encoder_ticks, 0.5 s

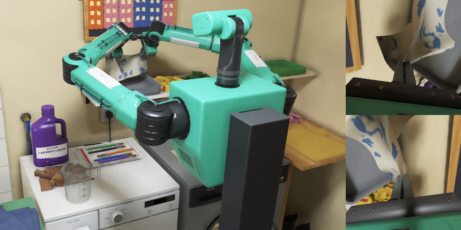R joints 105 17 -93 68 64 -68 -33, 847 -68 498, 73 0 -68, 68 1 73, 3. L joints 102 20 -87 70 60 -71 -37, 850 102 501, 74 1 -68, -68 2 -74, 3. Torso joints 784. Base. Camera -952 776 991, 80 -46 -38, -48 -88 5
3244,2239,995,2826,2780,1271,1671,3,3210,2278,1058,2846,2736,1242,1628,3,784,0,0,2048

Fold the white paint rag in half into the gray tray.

3240,2234,995,2812,2772,1283,1667,0,3205,2275,1058,2838,2723,1258,1631,0,784,0,0,2048
